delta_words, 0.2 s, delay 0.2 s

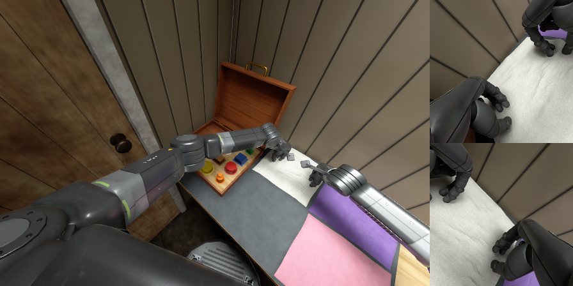R 416 594 305, 0 100 1, 55 -1 84, 13, tips 15 25 125, 24 51 126, 7 55 126, -10 40 66, -21 39 60. L 298 594 424, 1 100 1, -89 1 -45, 15, tips 15 -26 124, 24 -56 126, 6 -55 125, -10 -40 66, -21 -39 59. Base. Head 18 48. Camera 1430, 0 75 66, 100 1 0

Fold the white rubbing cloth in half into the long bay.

R down 4 near 1 tipaway 0 close 13t503533489i495485493m498485492r500500497l501501497 L left 1 down 4 near 1 tipaway 0 close 7t500497500i499504499m500506500r500500500l500500500 B500500500
